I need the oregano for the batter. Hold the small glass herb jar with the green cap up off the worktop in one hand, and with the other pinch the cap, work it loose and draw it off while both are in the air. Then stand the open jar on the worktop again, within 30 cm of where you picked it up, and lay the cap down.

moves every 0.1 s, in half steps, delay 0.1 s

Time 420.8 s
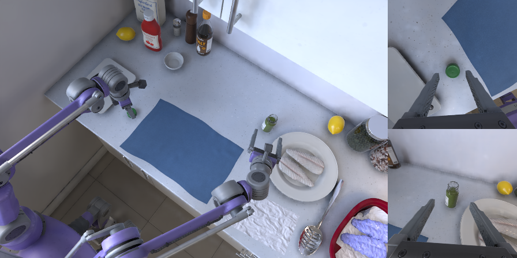C569 R580750342532547582593500464079e467707246 L451765373506600506543503410060e375696295

R495484486 L493436492523500479500
L492442491519502481500
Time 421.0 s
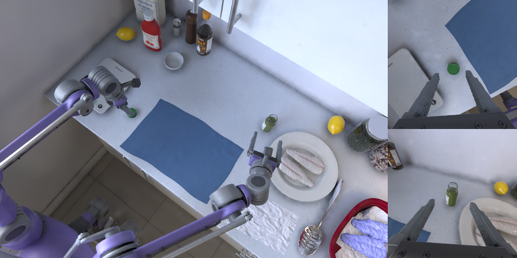C569 R578746339532547583593500464079e465705244 L451757373514598515544507410060e369693290

L493454492516502485500
L494466495513500490500
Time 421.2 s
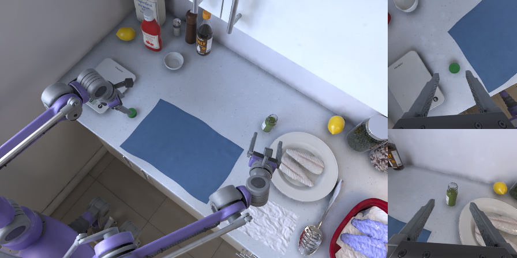C569 R578746338532547583593500464079e465704244 L450751372521595522544511411060e364691285

R500500500 L497482498506500495500
L500494500
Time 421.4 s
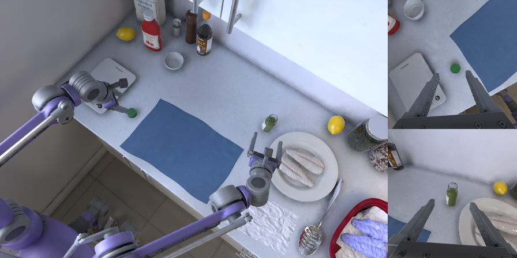C569 R578746338532547583593500464079e465704244 L449747371525593526544513411060e360690281

hold
hold
